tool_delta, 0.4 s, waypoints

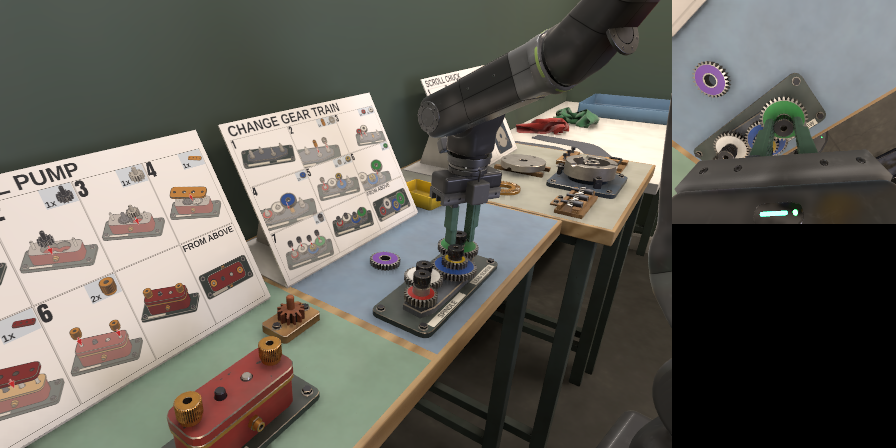R 218 372 752, 0 100 0, 94 0 33, 27. Camera 442, 0 42 91, 100 1 0

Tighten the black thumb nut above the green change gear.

R501500500500500513473
